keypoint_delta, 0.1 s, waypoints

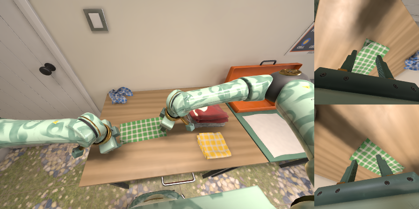R 41 459 278, -17 97 19, -46 9 -88, 51. L -184 456 199, 3 96 29, -46 -24 85, 51. Base. Head -8 48. Camera 1347, 0 74 67, 100 0 0

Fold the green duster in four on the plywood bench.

R483496535524510476500498476 L512496512485508487515499494 B500500500 E497503
